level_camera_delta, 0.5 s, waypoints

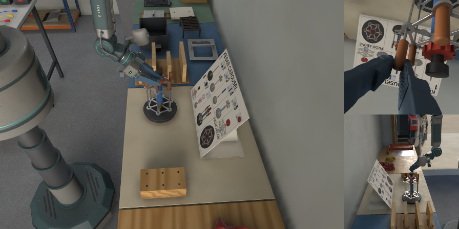R -53 689 792, 76 65 -6, 9 -2 100, 14. Base. Camera 944, 0 75 66, 100 -1 0

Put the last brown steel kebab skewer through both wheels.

R501508502499500499486 B500500500
